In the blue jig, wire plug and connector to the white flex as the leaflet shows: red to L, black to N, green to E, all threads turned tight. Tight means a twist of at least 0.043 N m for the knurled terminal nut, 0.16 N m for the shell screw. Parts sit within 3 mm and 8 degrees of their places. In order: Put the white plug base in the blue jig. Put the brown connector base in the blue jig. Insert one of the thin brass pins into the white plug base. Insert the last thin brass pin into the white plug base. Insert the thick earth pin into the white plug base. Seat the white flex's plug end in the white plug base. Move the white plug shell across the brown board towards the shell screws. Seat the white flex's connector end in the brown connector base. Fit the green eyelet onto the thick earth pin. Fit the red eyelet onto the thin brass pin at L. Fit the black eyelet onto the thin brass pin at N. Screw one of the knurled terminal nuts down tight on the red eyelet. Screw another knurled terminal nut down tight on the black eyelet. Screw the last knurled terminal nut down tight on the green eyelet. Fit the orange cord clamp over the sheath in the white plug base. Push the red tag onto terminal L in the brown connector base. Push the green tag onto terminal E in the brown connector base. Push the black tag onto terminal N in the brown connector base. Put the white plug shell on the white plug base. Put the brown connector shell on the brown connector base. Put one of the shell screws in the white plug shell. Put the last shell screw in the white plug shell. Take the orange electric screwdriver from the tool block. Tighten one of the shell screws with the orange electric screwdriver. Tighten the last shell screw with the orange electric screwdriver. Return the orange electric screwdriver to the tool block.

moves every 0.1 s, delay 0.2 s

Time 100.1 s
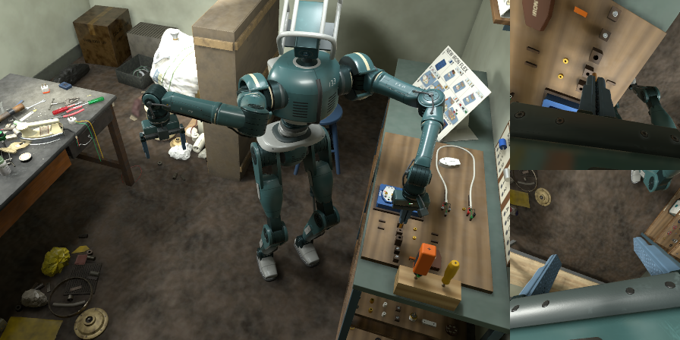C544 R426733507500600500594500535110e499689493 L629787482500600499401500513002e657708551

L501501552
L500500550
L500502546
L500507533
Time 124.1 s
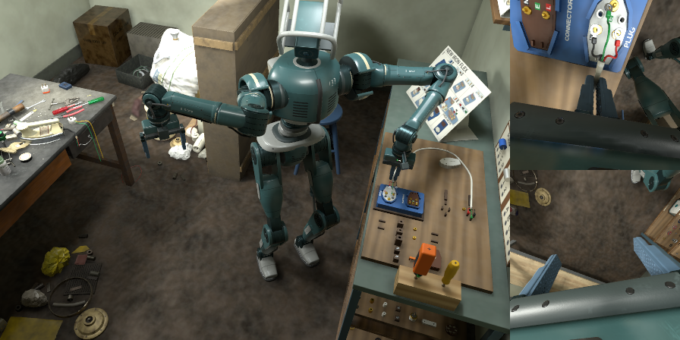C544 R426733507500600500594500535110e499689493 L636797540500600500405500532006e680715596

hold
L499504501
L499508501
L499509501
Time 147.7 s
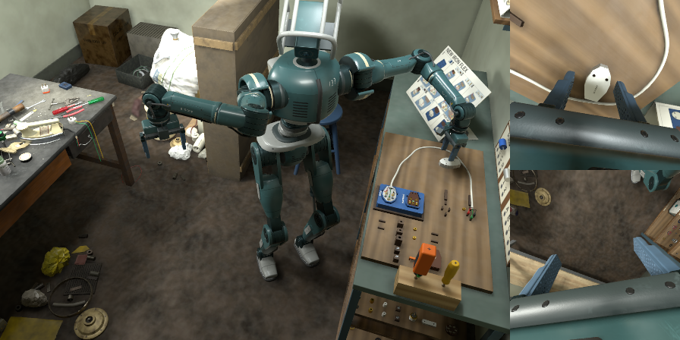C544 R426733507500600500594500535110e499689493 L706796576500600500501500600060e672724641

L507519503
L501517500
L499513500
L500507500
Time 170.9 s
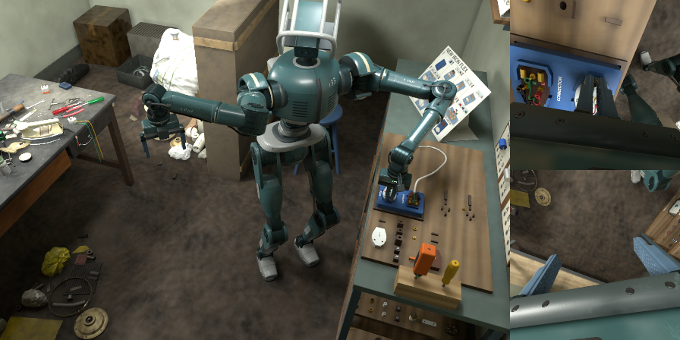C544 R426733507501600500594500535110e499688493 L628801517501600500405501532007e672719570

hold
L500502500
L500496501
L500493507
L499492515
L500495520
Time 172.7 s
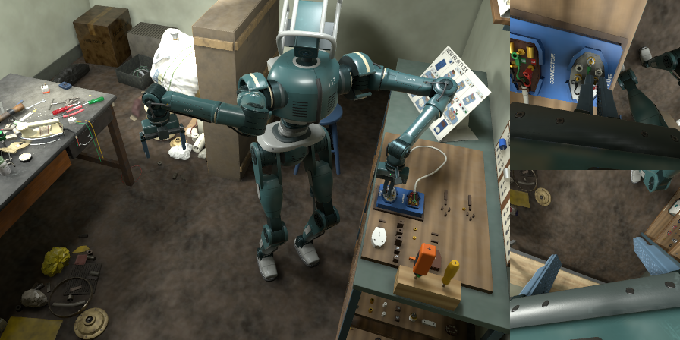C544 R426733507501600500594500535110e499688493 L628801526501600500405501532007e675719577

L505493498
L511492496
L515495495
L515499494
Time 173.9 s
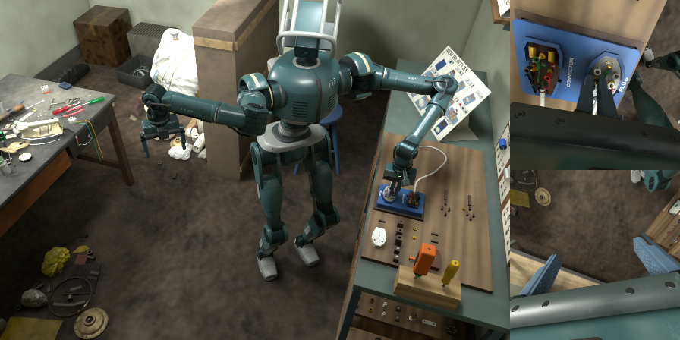C544 R426733507501600500594500535110e499688493 L634801524500600500405501532007e676718579

hold
L500497499
L501487497500498500513
L506481484500488500500
L511482471500476500500
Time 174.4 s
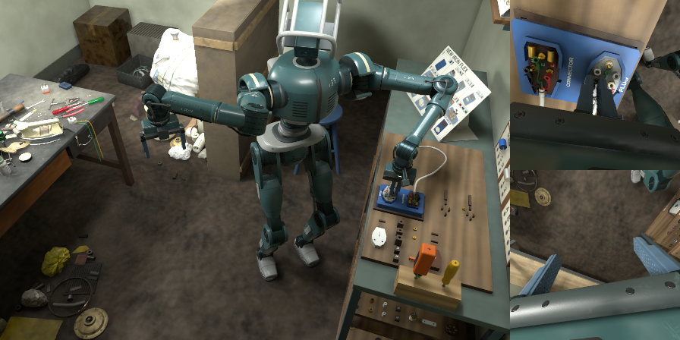C544 R426733507500600500594500535110e499689493 L634800523500600500405500532007e676718579

L516489457500467501500
L519496451500462501500e487497472
L520500449500460500500
L519501451499461500500
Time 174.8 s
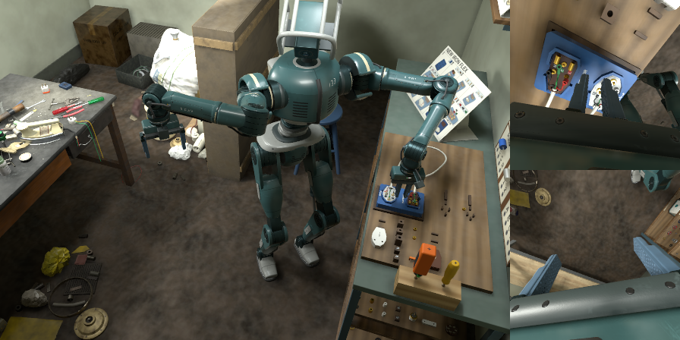C544 R426733507500600500594500535110e499689493 L641794507500600501401500488020e672716571

L515506458499467500500
L512513469499475500500
L507518483500486500500
L503521494
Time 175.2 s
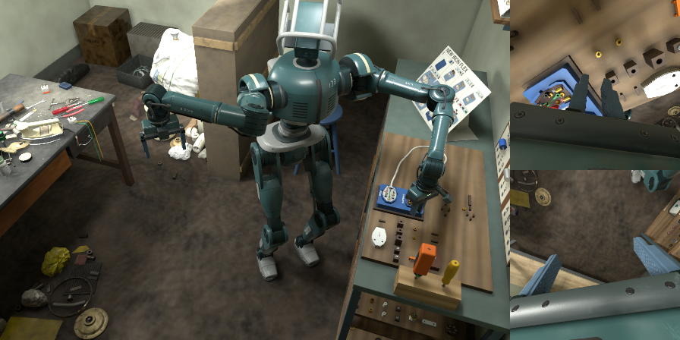C544 R426733507500600500594500535110e499689493 L647796490500600501416500446020e665719558

L500518499
L500513500499500499500
L500507500
L500503501
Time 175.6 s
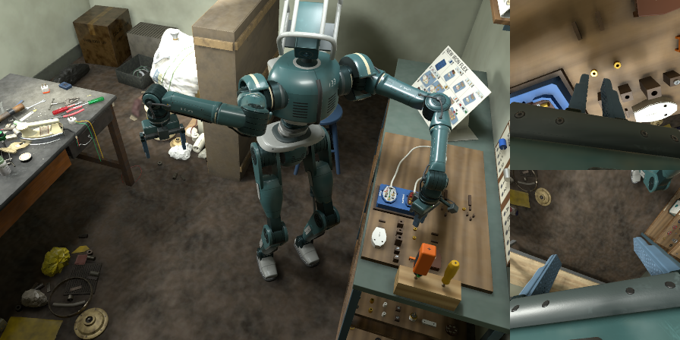C544 R426733507500600500594500535110e499689493 L648804488500600500421500439020e663723556

hold
hold
L501505501
L501510501500501500500
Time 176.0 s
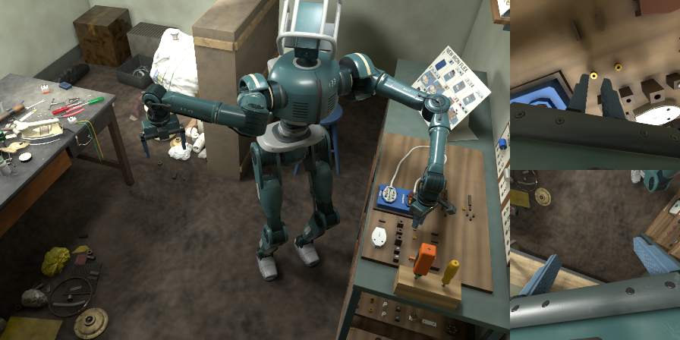C544 R426733507500600500594500535110e499689493 L648805488500600500421500439020e663724556

L501513502
L500512501
L500510501
L500508500
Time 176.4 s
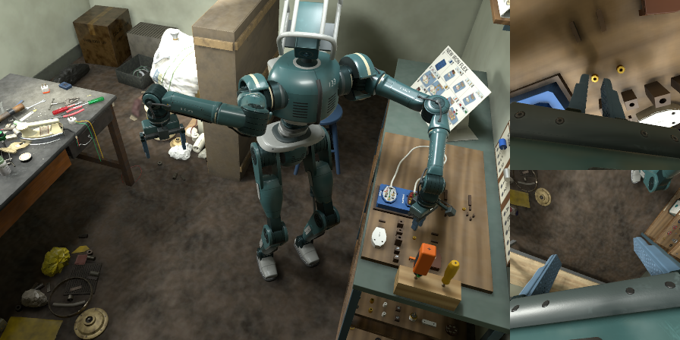C544 R426733507500600500594500535110e499689493 L648809488500600500420500440020e663726556

L500505500
hold
hold
L500500500500500500488
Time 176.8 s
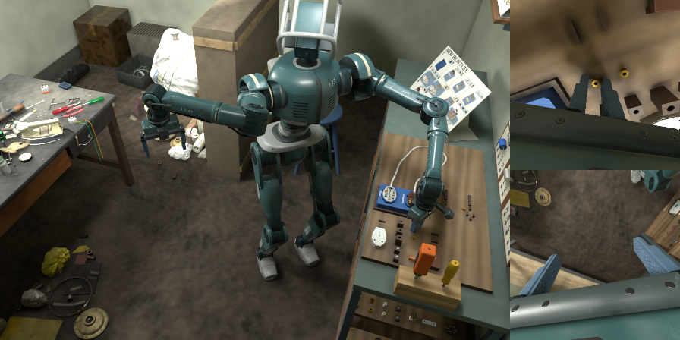C544 R426733507500600500594500535110e499689493 L648812488500600500420500440020e663727556

hold
hold
hold
hold
L500500500500500500497
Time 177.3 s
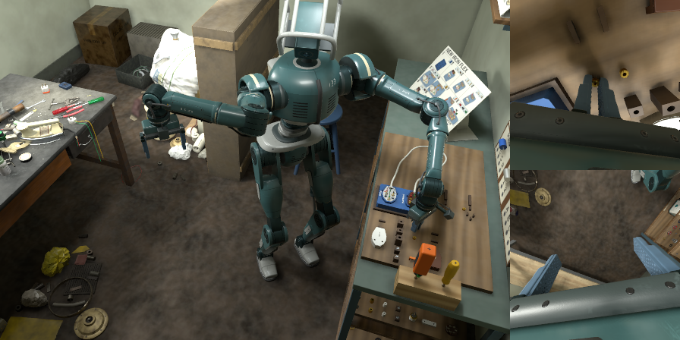C544 R426733507500600500594500535110e499689493 L648812488500600500420500440011e663727556

L500500500500500500497
L500500500500500500497
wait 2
L500490500
L500479500
L498468502
L496463506500498500500
L491467516500488500500
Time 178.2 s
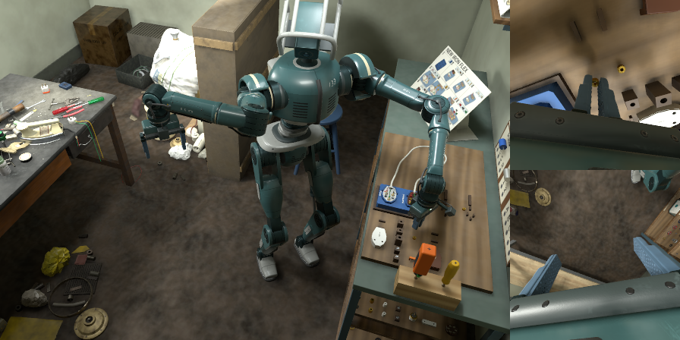C544 R426733507500600500594500535110e499689493 L648804489501600500420500440011e664723557

L485477528500477500500
L480489538500470501500e514487522
L477497543500467501500e513489523
L476501545501466501500
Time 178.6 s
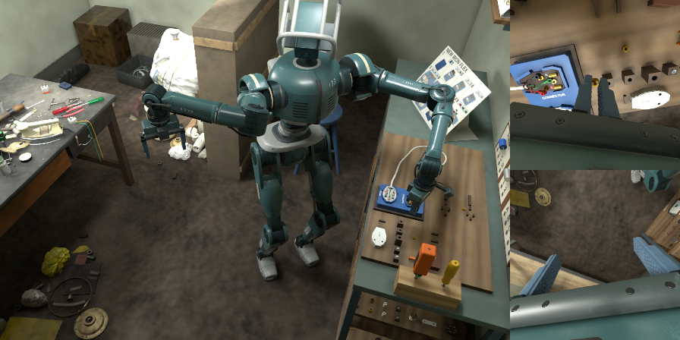C544 R426733507500600500594500535110e499689493 L642793499501600500440500420011e670716566

L476501545501466501500
L477500542501468500500
L480501536500472500500
L486506525500480500500
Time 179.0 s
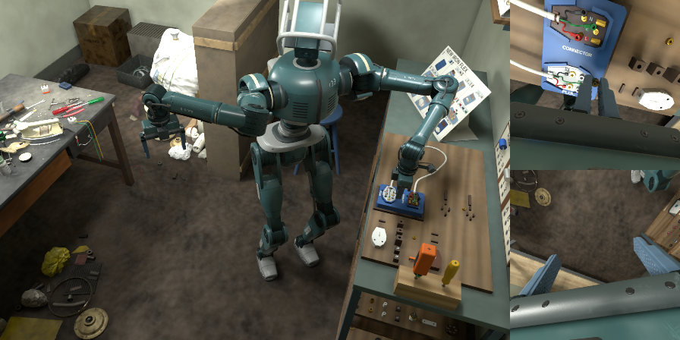C544 R426733507500600500594500535110e499689493 L632793518501600500485500401011e674714575

L492510516501488501500
L496511507
L499510502
L500506500500500500500
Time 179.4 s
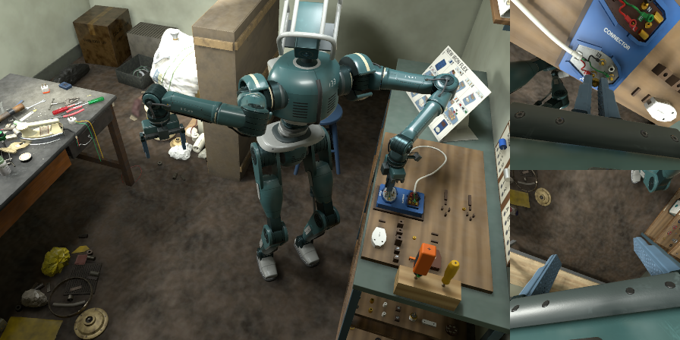C544 R426733507500600500594500535110e499689493 L628797525500600501505501400011e675716578

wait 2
L500500500
L500502500
L500504500
L500505500
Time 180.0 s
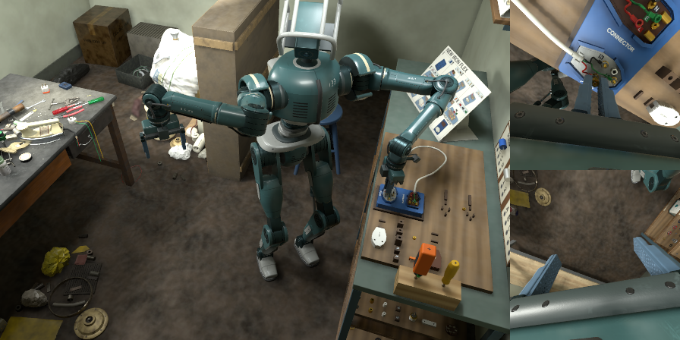C544 R426733507500600500594500535110e499689493 L628798526500600501505501400011e675717577

L500505500
hold
hold
L500501500
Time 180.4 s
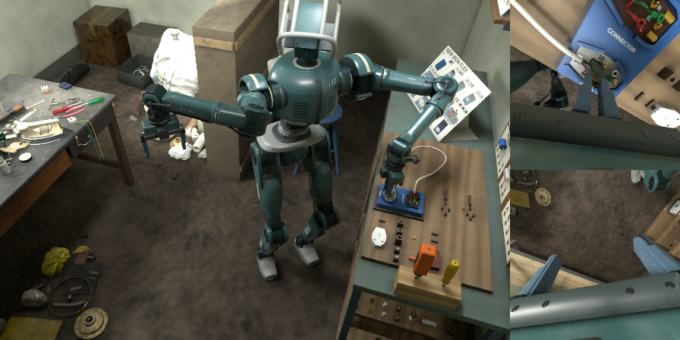C544 R426733507500600500594500535110e499689493 L628800526500600501505501400011e675718577

hold
L500501500500503500500
L500500500500523500500e498496497
L500500500500545499500
L500500500500556499500
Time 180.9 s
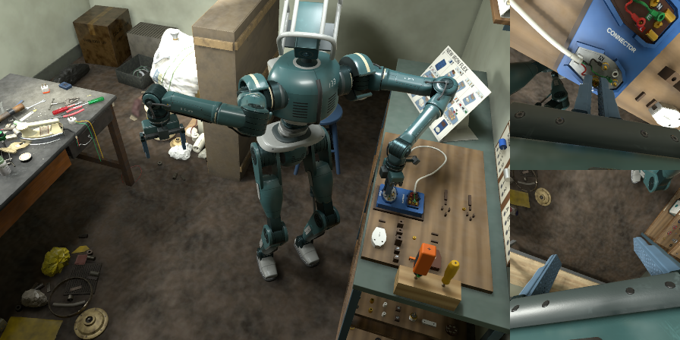C544 R426733507500600500594500535110e499689493 L628800526500600501483501401011e675717577

L500500500500558499500
L500500499500558500500e498495497
L500500499500559500500
L500500500500558499500
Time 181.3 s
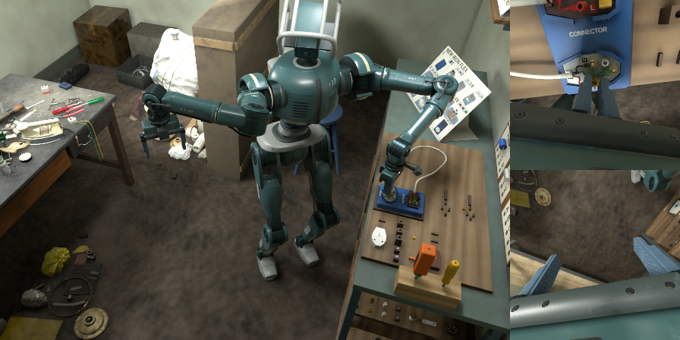C544 R426733507500600500594500535110e499688493 L628800526501600500421501439011e675716576

L500500500500558499500
L500500500500558499500e499497499
L500500500500558499500
L500500500500558499500
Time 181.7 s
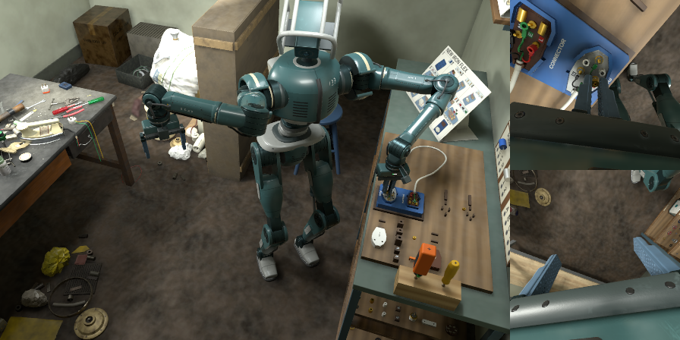C544 R426733507500600500594500535110e499689493 L628800526501600500402501519011e675715576

L500500500501558499500e499496498
L500500500501558499500
L500500500500558499500e499495499
L500500500500558500500
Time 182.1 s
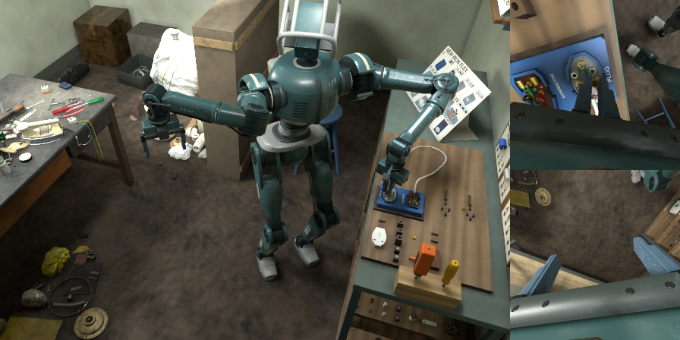C544 R426733507500600500594500535110e499689493 L628800526501600500449501586011e674713575

L499500500500558500500
L500500500500558499500e498496497
L500500500500559499500
L500501499501559499500
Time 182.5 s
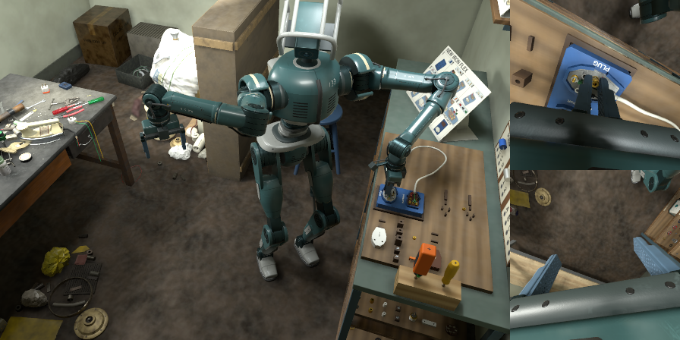C544 R427733507500600500594500535110e499689493 L628800526500600499531501595011e674712575

L500501500501558499500
L500500500500558500500e498497498
L500500500500558500500
L500500500500558499500
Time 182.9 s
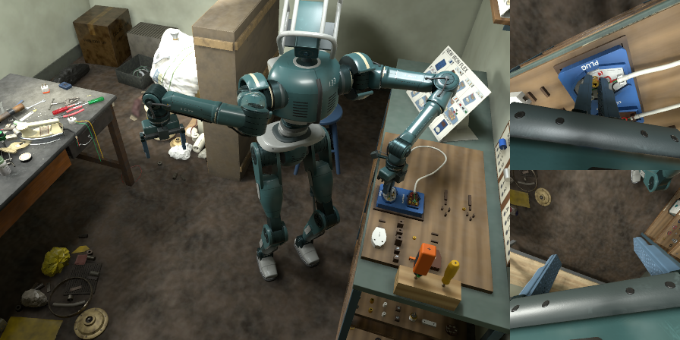C544 R426733507500600500594500535110e499689493 L628800526500600500592500539011e674711574

L500500500500555499500
L500500500500535499500
L500500500500513500500
hold
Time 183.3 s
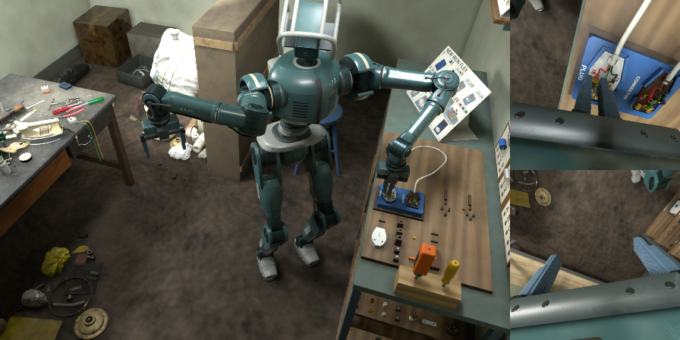C544 R426733507500600500594500535110e499689493 L628800526500600500595500469011e674710574

L500500500500500500500
L500500500500500500505
hold
hold
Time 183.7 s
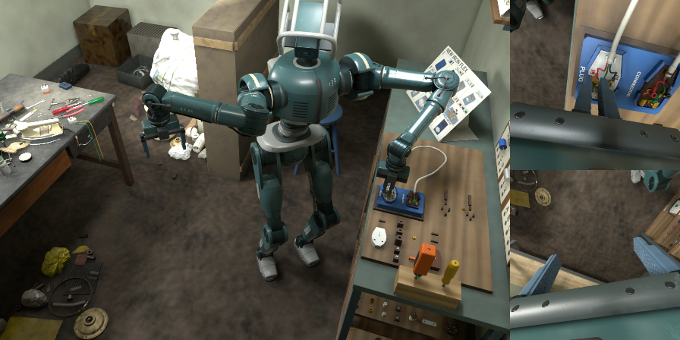C544 R426733507500600500594500535110e499689493 L628800526500600500594500467013e674710574

hold
L500500500500496500500e497496496
L500498500500476500500
L500496499500453500500
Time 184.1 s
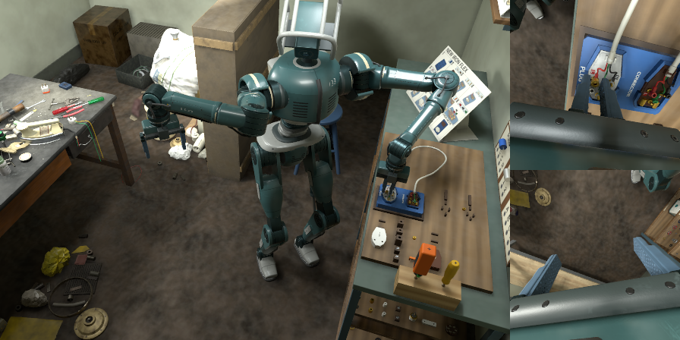C544 R426733507500600500594500535110e499689493 L628800526500600500595501469016e674710574

L500498500500441500500
L500500500500440500500
L500500500500439500500e501501501
L500500500499439501500
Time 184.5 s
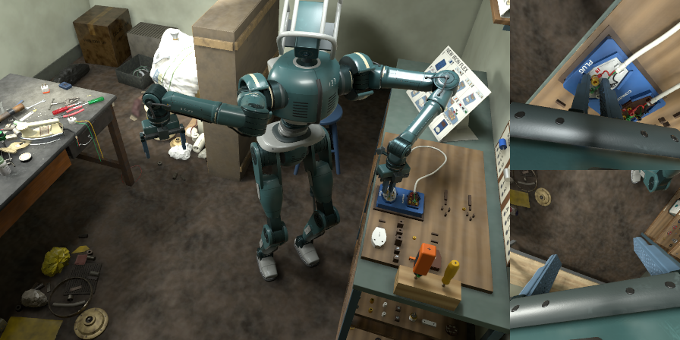C544 R426733507500600500594500535110e499689493 L628799526500600500590499543016e674711574

L499500500499439501500
L500500500500439501500e500501500
L500500500500439501500
L500500500500439500500
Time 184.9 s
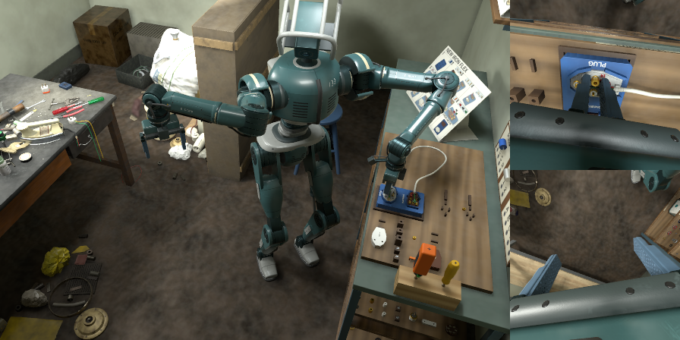C544 R426733507500600500594500535110e499689493 L628799525500600500511500599016e674712575

L500500501500440500500e501502501
L501500500499440501500
L500500499499439501500
L500500500500439501500e500501500
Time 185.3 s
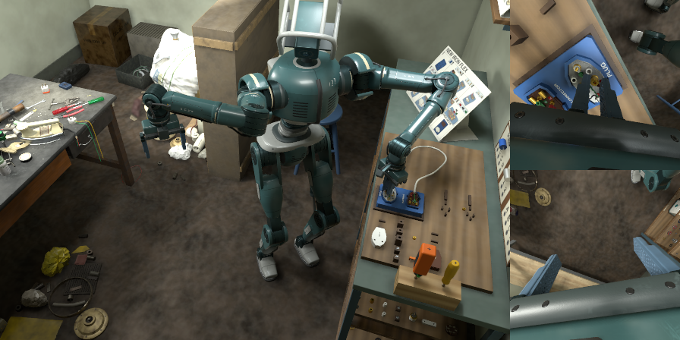C544 R426733507500600500594500535110e499688493 L628799526500600500439500579016e674713575

L500500500500439500500
L500500500500439500500
L500500501500439501500
L500500500499440501500e501501502
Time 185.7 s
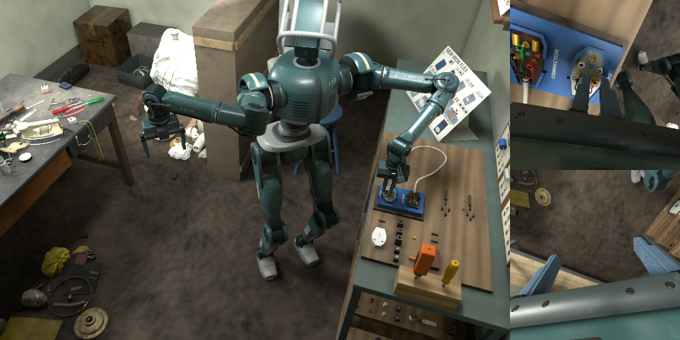C544 R426733507500600500594500535110e499688493 L628799526501600500400501502016e675714576

L500500500499440500500
L500500499500439500500
L500502500500439501500
L500504500500439501500e500504500
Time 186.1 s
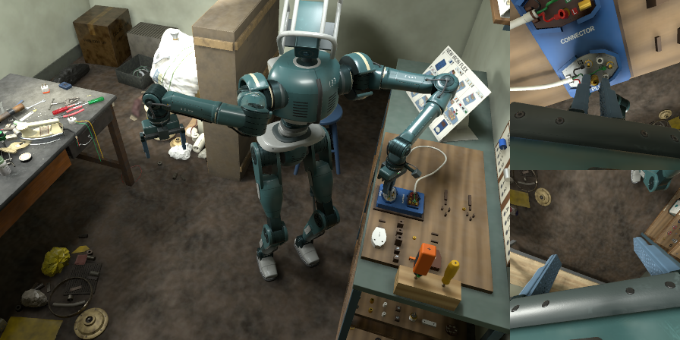C544 R426733507500600500594500535110e499688493 L628799526501600500436501424016e675715576

L500503501500439501500e500502500
L500500500500444500500
L500500500500464500500
L500501500500486500492
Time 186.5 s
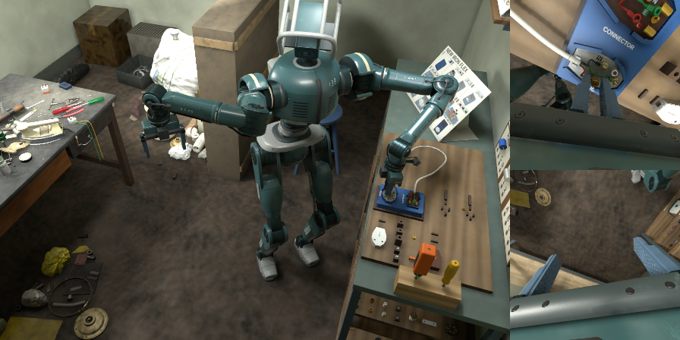C544 R426733507500600500594500535110e499688493 L628800526501600500523500403016e675717577

L500500500
hold
hold
L500500500500504500500
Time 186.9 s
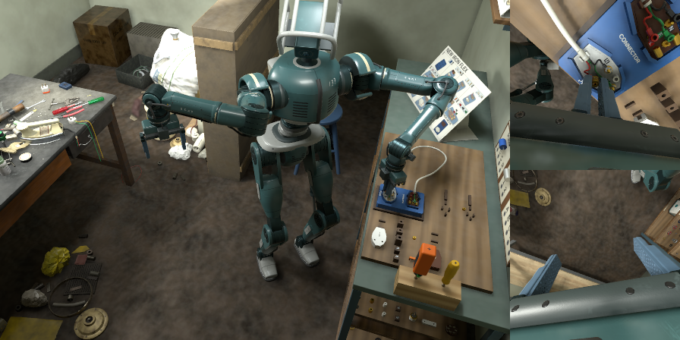C544 R426733507500600500594500535110e499688493 L628800526501600501529500404011e675717577

L500500500500525500500
L500500500500547500500e500496500
L500500500500559500500
L500500500500561499500
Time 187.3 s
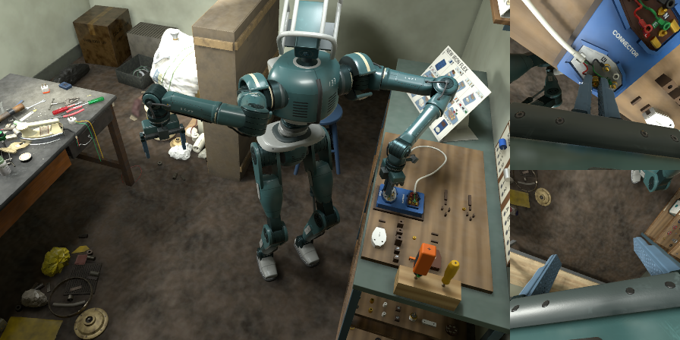C544 R426733507500600500594500535110e499688493 L628800526500600500494500400011e675717577

L500500500500561499500e499495498
L500500500500561499500
L500500500500561499500
L500500500500561499500e498496497
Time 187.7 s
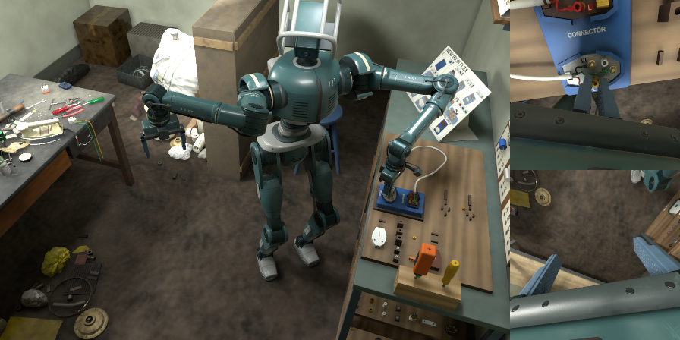C544 R426733507500600500594500535110e499689493 L628800526500600500419500442011e675715576

L500500500500561499500
L500500500500561499500
L500500500501561500500
L500500499501561500500e499495498
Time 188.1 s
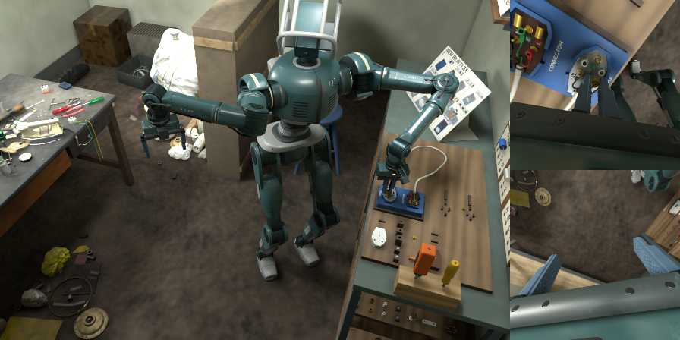C544 R426733507500600500594500535110e499689493 L628800526501600500403501526011e675714575

L500500499500561499500
L500500499500561499500
L500500500500561499500e498496497
L500500500500560500500
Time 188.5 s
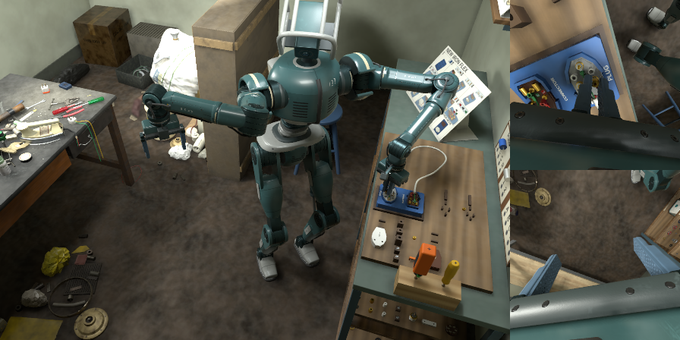C544 R426733507500600500594500535110e499689493 L628800526501600500460500592011e674713575

L500500500500561500500
L500500500500561499500
L500500500500561499500e499496499
L500500500500561499500
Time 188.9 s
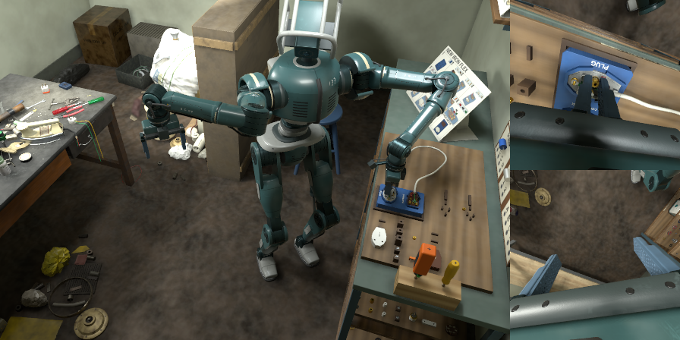C544 R426733507500600500594500535110e499688493 L628800526500600500545500589011e674712574

L500500500500561499500
L500500500500561499500e498496497
L500500499501561499500
L500500499501557499500
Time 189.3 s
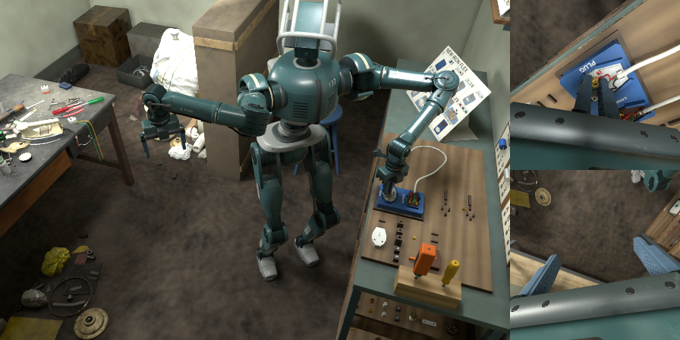C544 R426733507500600500594500535110e499689493 L628800526500600500598500521011e674710574

L500500500500536500500
hold
L499500500500502500500
hold
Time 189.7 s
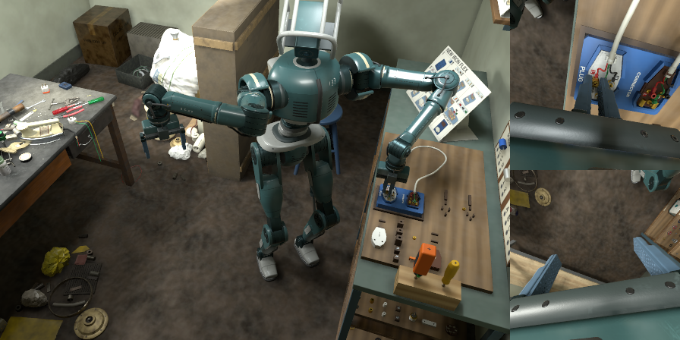C544 R426733507500600500594500535110e499688493 L628800526500600500594500467011e673710574

hold
L500500500500500500510
L500500500500500500505
L500500500500498500500
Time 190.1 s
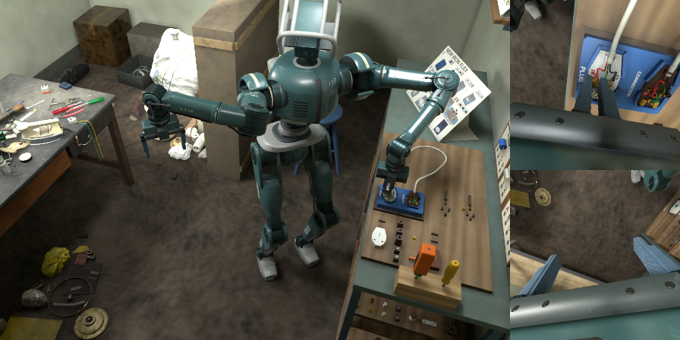C544 R426733507500600500594500535110e499688493 L628800526501600500594500467015e673710573

L500498500500480501500
L500497500499457501500e501499503
L500497500499443500500
L500498500500439500500
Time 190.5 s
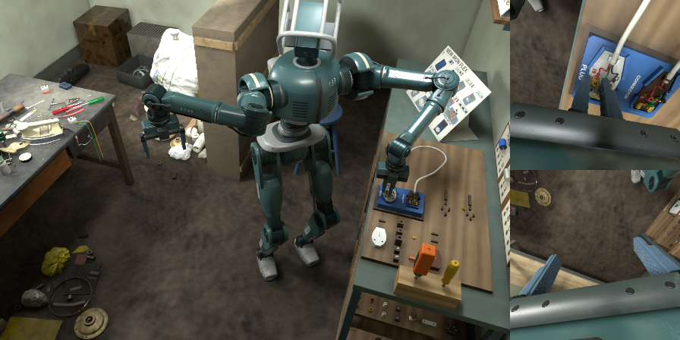C544 R426733507500600500594500535110e499689493 L628800526500600500600500496016e673710574

L500500500500439501500e501501501
L501501500500439501500
L500500500500439501500
L500500500499439501500e501502502
